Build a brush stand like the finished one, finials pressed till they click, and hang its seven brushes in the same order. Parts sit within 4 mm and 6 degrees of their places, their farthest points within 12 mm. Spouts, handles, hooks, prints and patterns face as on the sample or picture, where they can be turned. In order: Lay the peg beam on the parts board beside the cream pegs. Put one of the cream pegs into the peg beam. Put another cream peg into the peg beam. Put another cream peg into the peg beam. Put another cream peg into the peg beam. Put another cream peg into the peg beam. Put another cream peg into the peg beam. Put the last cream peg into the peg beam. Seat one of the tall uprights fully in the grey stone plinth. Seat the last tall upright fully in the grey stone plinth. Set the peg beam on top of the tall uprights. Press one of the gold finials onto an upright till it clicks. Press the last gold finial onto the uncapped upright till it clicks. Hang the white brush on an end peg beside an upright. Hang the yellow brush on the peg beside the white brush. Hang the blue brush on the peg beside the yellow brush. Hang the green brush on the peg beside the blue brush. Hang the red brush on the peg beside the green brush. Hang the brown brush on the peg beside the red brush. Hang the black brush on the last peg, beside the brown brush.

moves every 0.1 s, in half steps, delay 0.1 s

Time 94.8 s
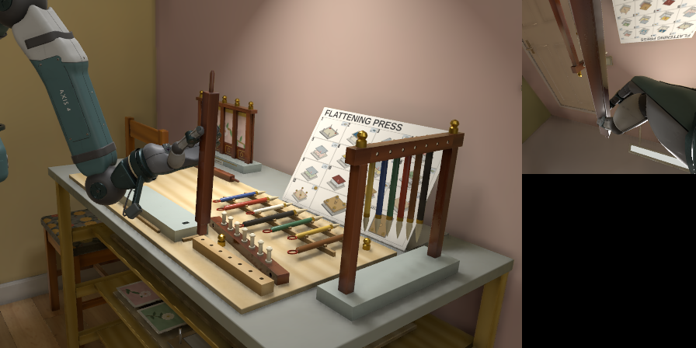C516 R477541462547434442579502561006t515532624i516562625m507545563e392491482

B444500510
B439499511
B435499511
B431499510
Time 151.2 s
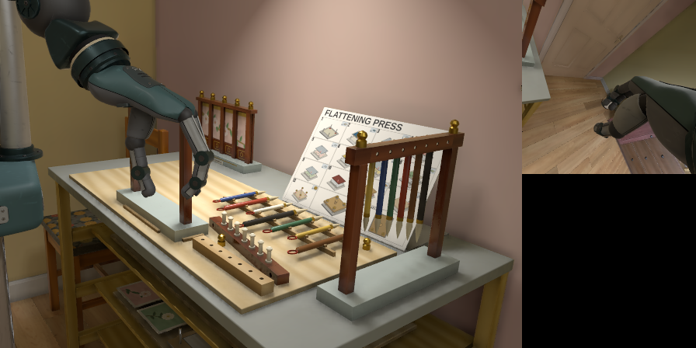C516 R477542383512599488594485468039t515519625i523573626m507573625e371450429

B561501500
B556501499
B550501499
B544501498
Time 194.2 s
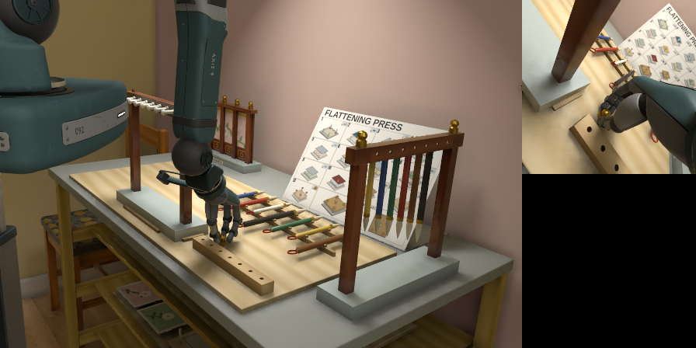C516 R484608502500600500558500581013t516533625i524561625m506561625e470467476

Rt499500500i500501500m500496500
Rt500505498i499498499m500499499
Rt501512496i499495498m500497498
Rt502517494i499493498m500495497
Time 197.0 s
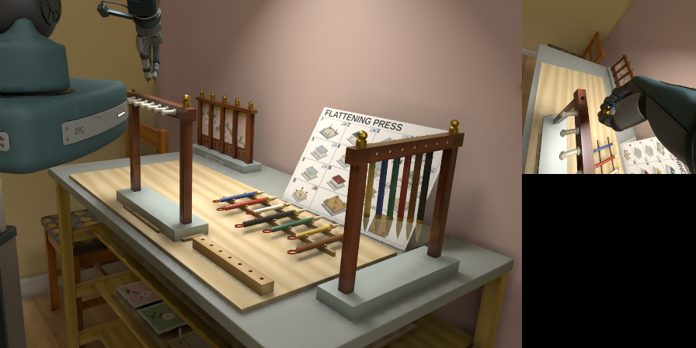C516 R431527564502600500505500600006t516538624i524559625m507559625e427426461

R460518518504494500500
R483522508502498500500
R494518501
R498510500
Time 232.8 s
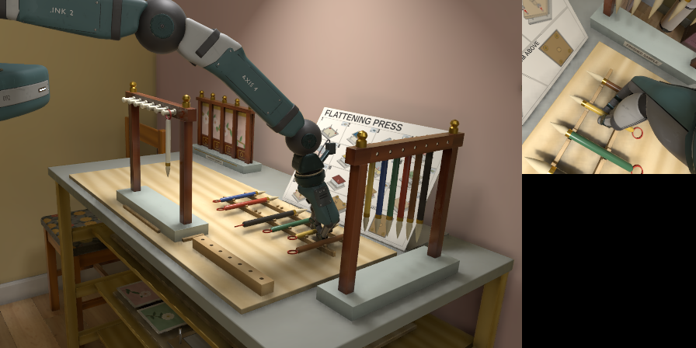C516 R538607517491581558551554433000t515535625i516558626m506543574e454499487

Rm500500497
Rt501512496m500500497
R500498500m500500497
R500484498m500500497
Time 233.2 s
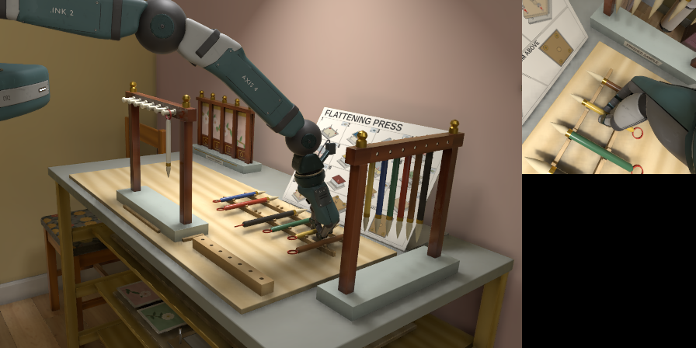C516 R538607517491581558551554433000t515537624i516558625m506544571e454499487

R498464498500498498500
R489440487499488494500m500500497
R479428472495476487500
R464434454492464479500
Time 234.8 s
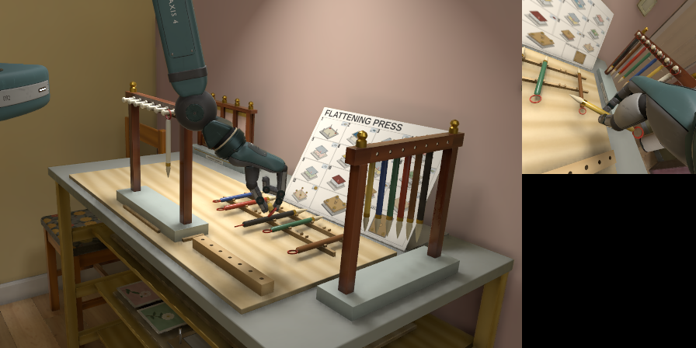C516 R507580479518598501598482505000t515537624i516558625m507545562e444449472

R447482466452468473500
R452484477456472477500
R459488488462476480500
R468492497471482485500
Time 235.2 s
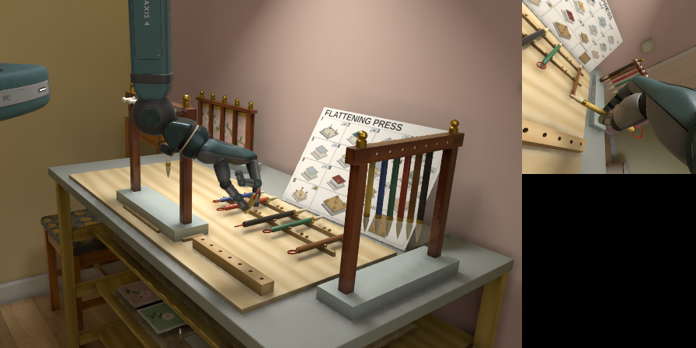C516 R497575471539589477589470535000t515537624i516558625m507545562e443448469

R478494504479486490500
R485496505486490495500
R492498503492494497500
R496498502
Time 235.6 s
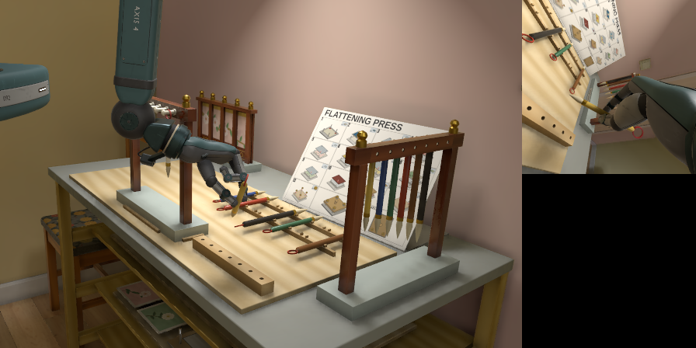C516 R492574471549581468582470549000t515537624i516558625m507545562e444449470

hold
hold
hold
B500500505
B500500519
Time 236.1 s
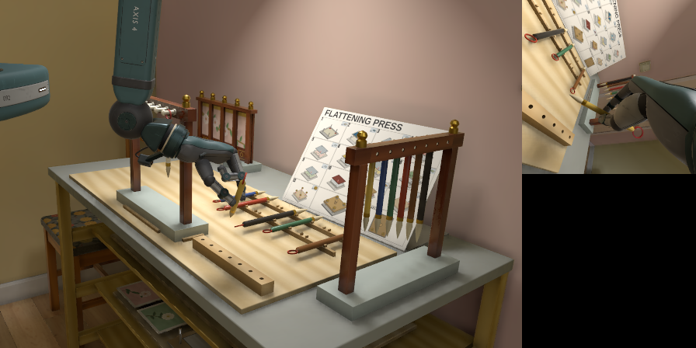C516 R492573471550580467581470550000t515537624i516558625m507545562e444449471

R500500502 B500500538
R500500504 B500500552
B500500554
B500500544
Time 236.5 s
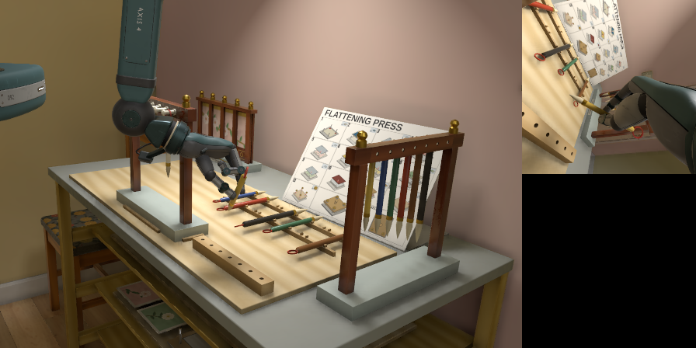C516 R491573484553580472576470557000t515537624i516558625m507545562e443449479

B500500525
B495500508
R500500498 B482500499
R498498498 B466500498
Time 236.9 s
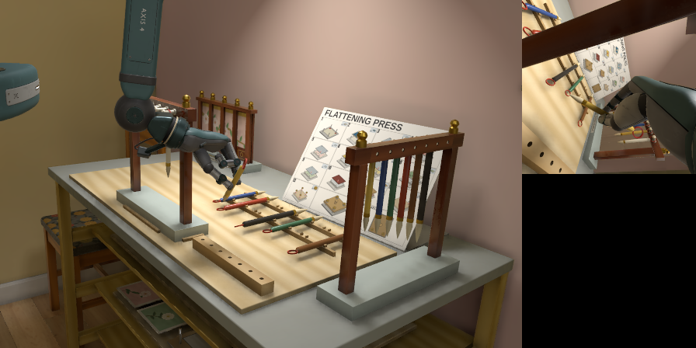C516 R489574495555580477571470564000t515537624i516558625m507545562e441450486

R494496499500500498500 B453500499
R494496499 B448500499
B451500499
B463500499
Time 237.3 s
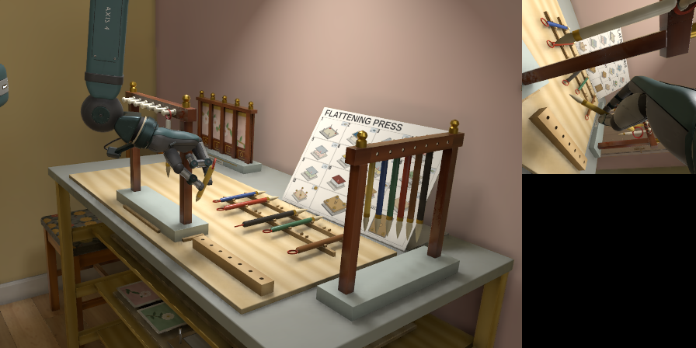C516 R471573492555580477571470564000t515537624i516558625m507545562e425450483

B479500500
hold
hold
hold
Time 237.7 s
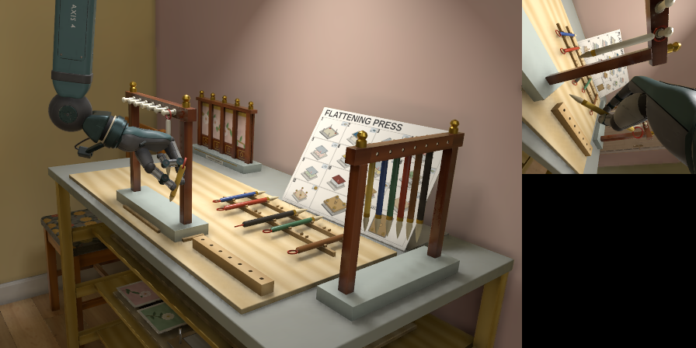C516 R461573490555580476571469564000t515537624i516558625m507545562e414450482

hold
hold
hold
R500500502
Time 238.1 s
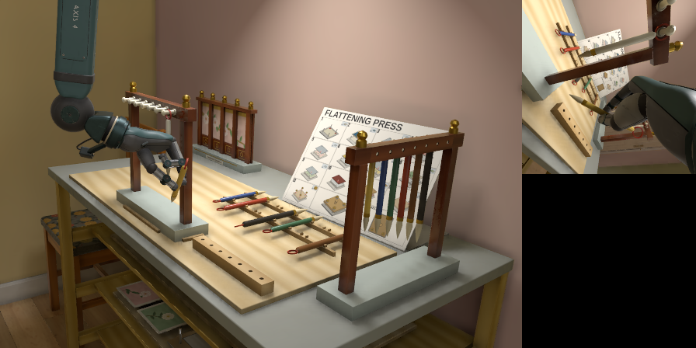C516 R461573490555580476571470564000t515537624i516558625m507545562e415450482

R491496507494494495500
R482494516489488491500
R467490531480478484500
R451486543472470477500
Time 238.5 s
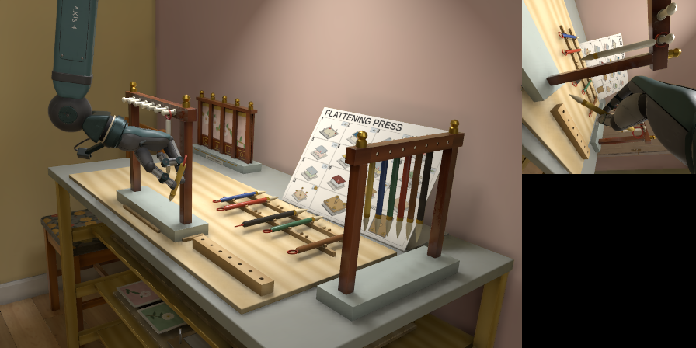C516 R460573492559577476567470568000t515537624i516558625m507545562e414450483

R440482552467462470500
R438480558463460466500
R438480560463460464500
R438482560464462462500
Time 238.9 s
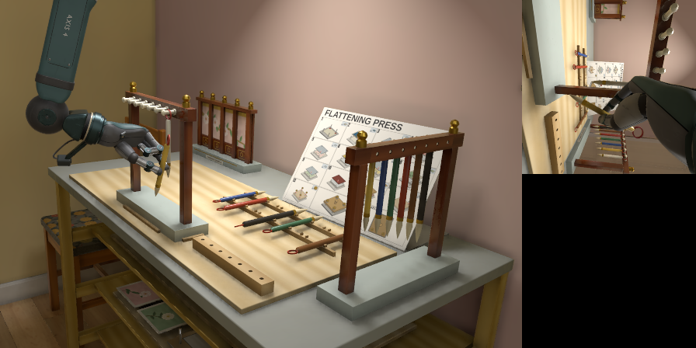C516 R449568502578558477543477588000t515537624i516558625m507545562e414454493

R446482559467464465500
R458482554473470471500
R479482546480478482500
R496486536487486491500
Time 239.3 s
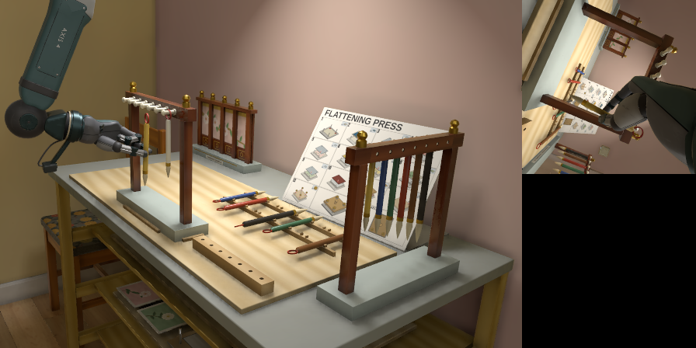C516 R439563514594533488515492599000t515537624i516558625m507545562e411460506

R508492523
R511498513
R507500507
hold
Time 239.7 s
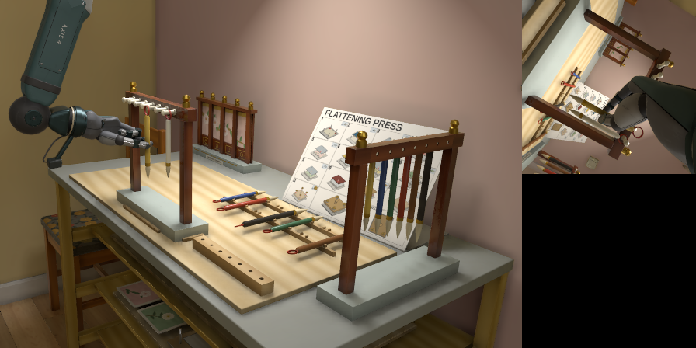C516 R439561520596528492509498600000t515537624i516558625m507545562e408458508

hold
R500500500
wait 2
R506498503
R513498507500500498500
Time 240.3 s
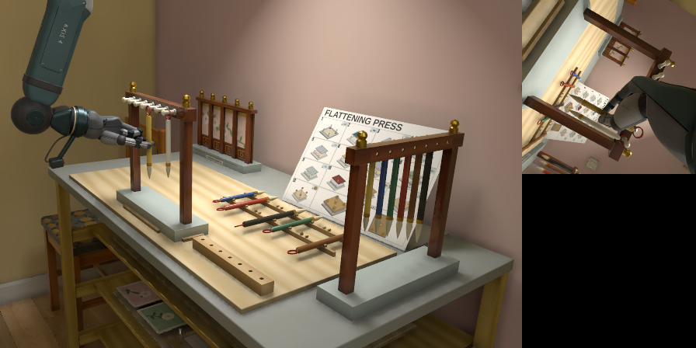C516 R440561520596528492509497600000t515537624i516558625m507545562e408458508

R515498510
R513500509
R513500509
R513500509
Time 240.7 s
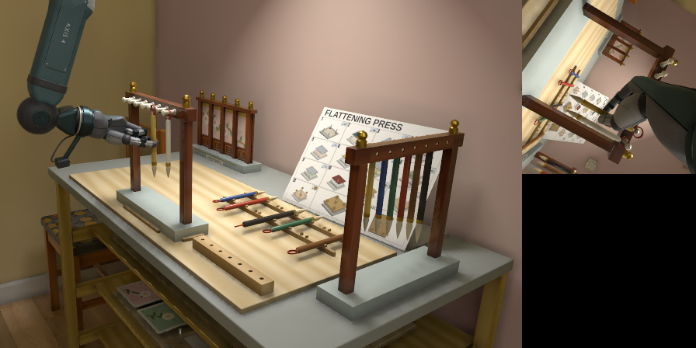C516 R443561522596527492509497600000t515537624i516558625m507545562e408457508

R515502510
R515504512
R511504509
hold
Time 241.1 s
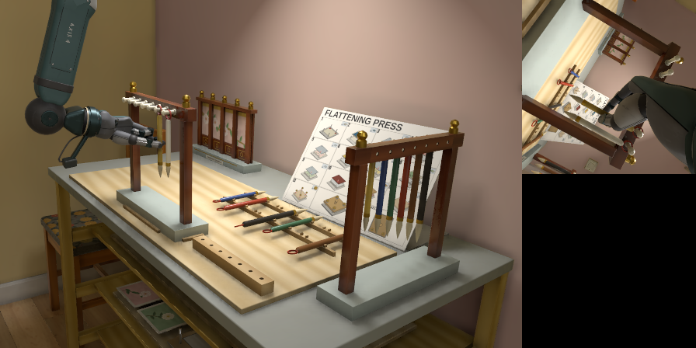C516 R446562524596527492509497600000t515537624i516558625m507545562e408457508

hold
hold
R500502500
R500504500t501508498i501491497
R500504500t500503499i500497499
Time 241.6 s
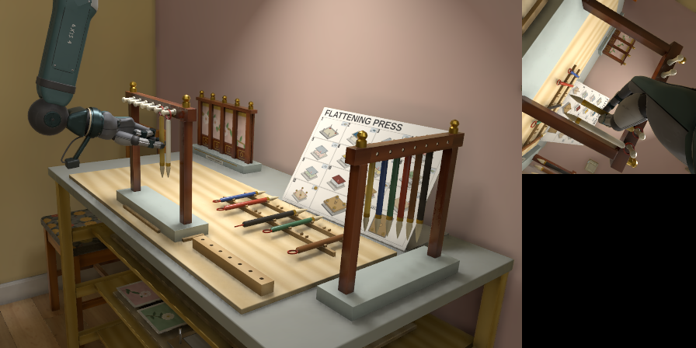C516 R446562524596527493509497600000t515537624i516558625m507545562e408457508

R500504500t500499500i500501500
Rt500497500i500503500
Rt500496500i499504500
hold
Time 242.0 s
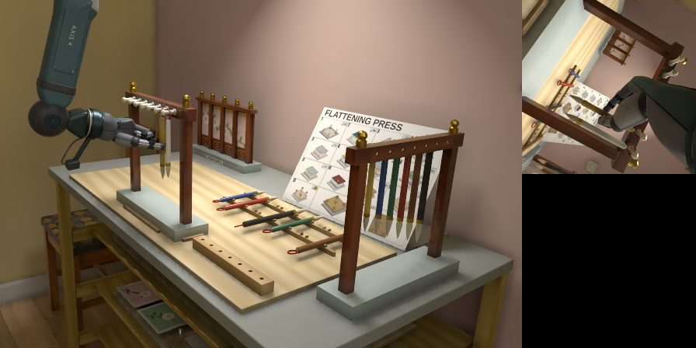C516 R446563524596527493509497600003t515534624i516560625m507545562e408458508

Rt500497500m500500502
Ri500501500m500499507
Rm500499505
Rm500499507
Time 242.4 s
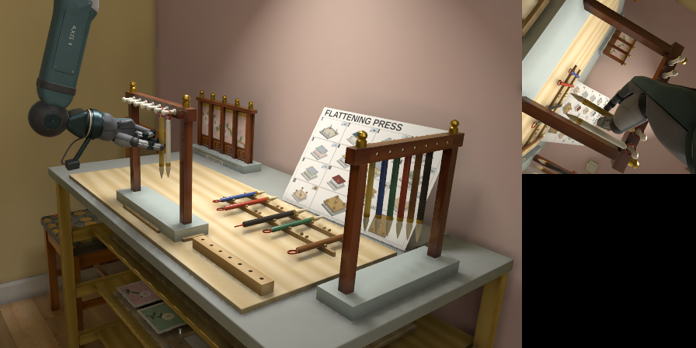C516 R446563524596527493509497600007t515531624i515563626m507544566e408458508

Rm500500505
Rm499500505
R494500499
R480500500500498500500m500500502
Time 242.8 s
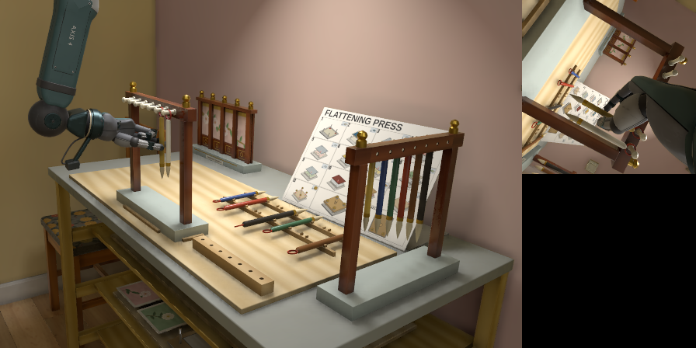C516 R446563524596527493509497600007t515531624i515563626m506544573e408458508

R462502496504496504500
R449508485513500513500m500500501
R451514469524508523500
R477520453533520532500
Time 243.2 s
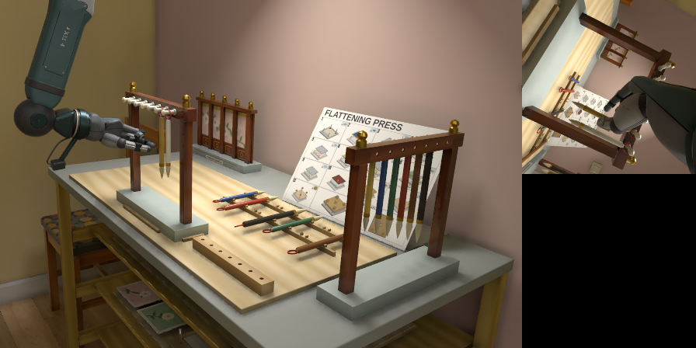C516 R438564522594534495509492599007t515531624i515563626m506543574e407459510

R502524444539530536500
R514524443541534534500
R515520449539532532500
R514514457535530528500
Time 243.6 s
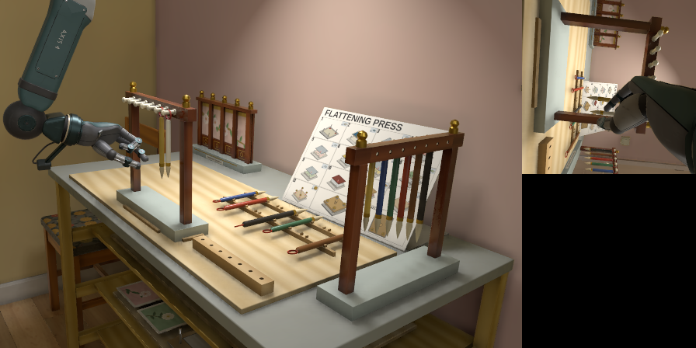C516 R437570511581558490533470590007t515531624i515563626m506543574e412461504

R511510467530524523500
R508506477522518518500
R507504487515512514500
R505500494509508507500
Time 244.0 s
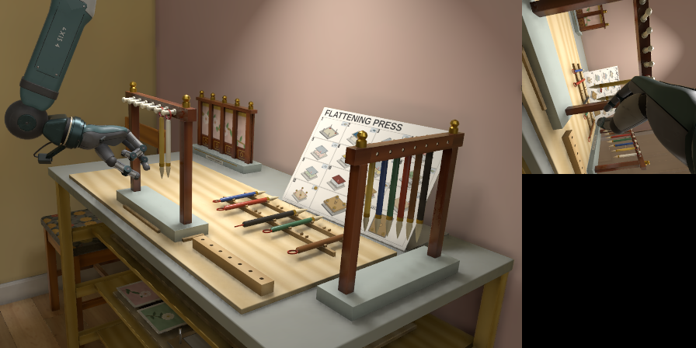C516 R439572506569572490551461576007t515531624i515563626m506543574e415459498

R502500498506504503500
R502500498
hold
hold
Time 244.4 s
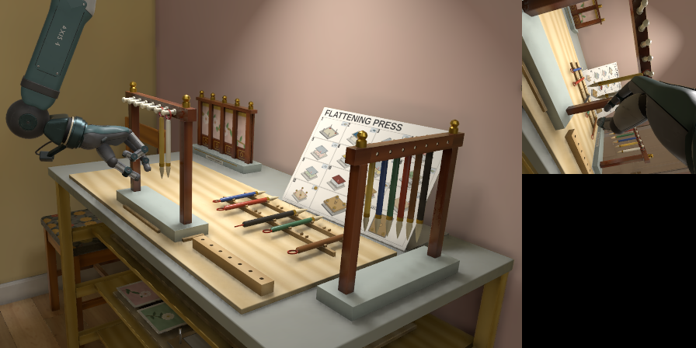C516 R439573505567574491554459573007t515531624i515563626m506543574e415459496

R500500500500500502500
hold
R498500500500500500500
hold
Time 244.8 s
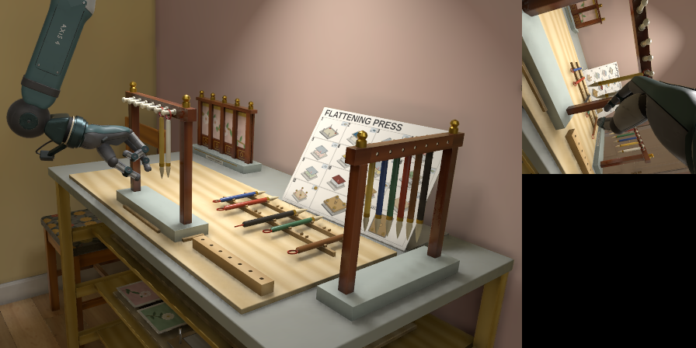C516 R439572505567574491555460573007t515531624i515563626m506543574e415458496

R500500500
B503500496
B512500484
B526499466
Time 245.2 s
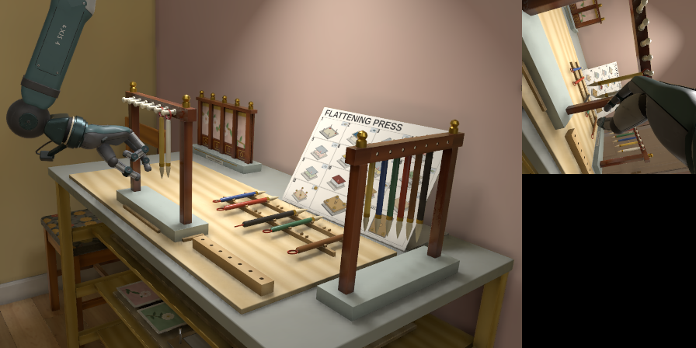C516 R440572504567574491555459573007t515531624i515563626m506543574e415458496

R506502499 B540498449
B547498441
B546498443
B537498452
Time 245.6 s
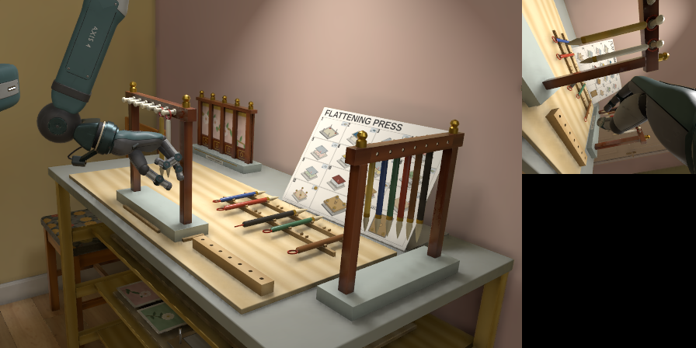C516 R462573489565574481565460564007t515531624i515563626m506543574e433458486

B524499469
hold
R494498501
hold
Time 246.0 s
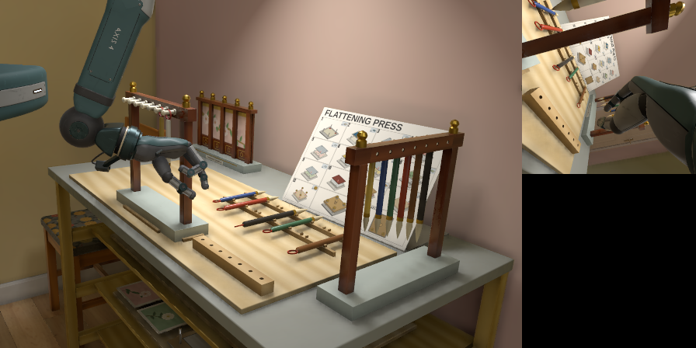C516 R472573480563574476570460559007t515531624i515563626m506543574e446458477

hold
hold
hold
hold
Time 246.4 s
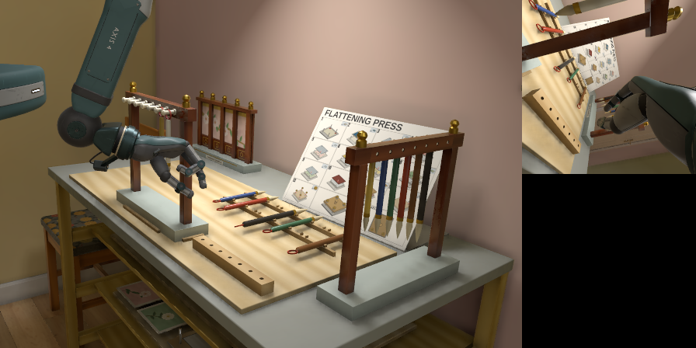C516 R471573480563574476570460559007t515531624i515563626m506543574e445458478

R505496507506502505500
R513492515513502511500
R519482528522506522500
R524474541529510533500
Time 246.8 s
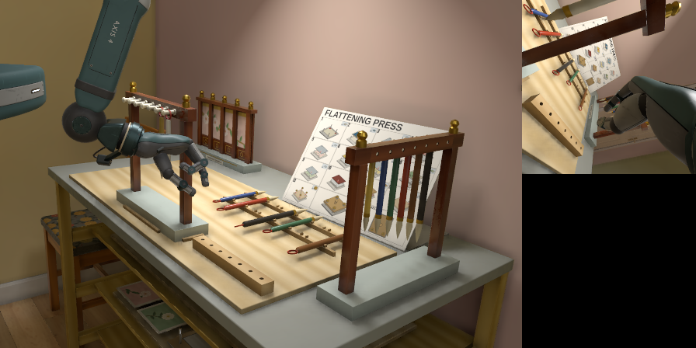C516 R473572483559578480572460556007t515531624i515563626m506543574e444455478

R527466549534514540500
R529464553536518544500
R531464555536522546500
R530468559533526548500
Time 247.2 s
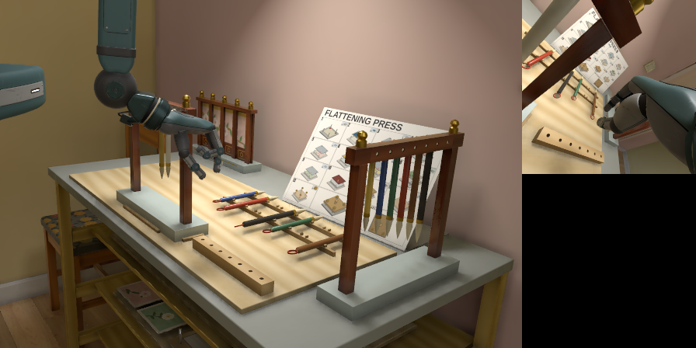C516 R478566493533594496588471539007t515531624i515563626m506543574e431438479

R532474562529528547500
R534482564527530547500
R535494566523534547500
R537508572522536544500
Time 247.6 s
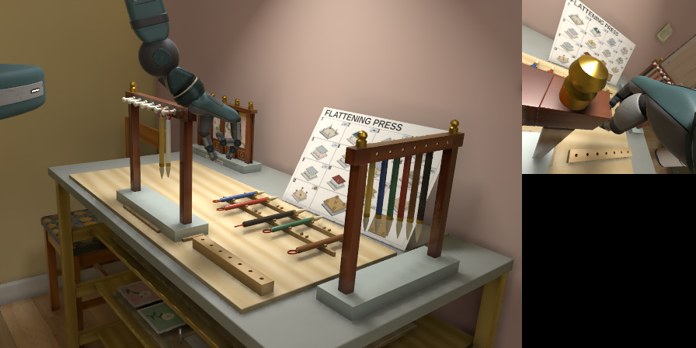C516 R483561507501599513599497515007t515531624i515563626m506543574e422430480

R534522580520538542500
R527534587516538540500
R521542589514538536500
R519548590513540531500
